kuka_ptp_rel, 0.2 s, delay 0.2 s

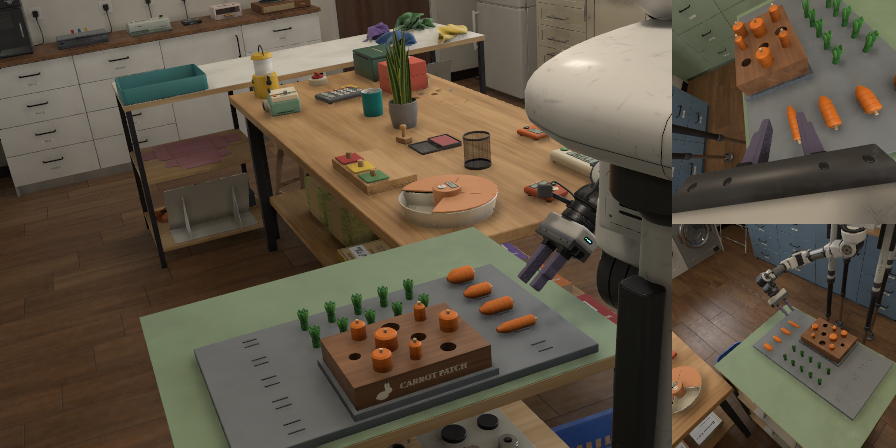R joints 93 63 -78 102 -67 92 -62, 636 -174 113, 12 75 -65, 96 -25 -11, 34. Torso joints 673. Base. Camera -287 671 784, 82 -42 -39, -50 -86 -12

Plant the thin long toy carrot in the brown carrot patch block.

PTP_REL {A1 -0.10, A2 -0.27, A3 0.03, A4 -0.63, A5 0.22, A6 0.20, A7 -1.19}
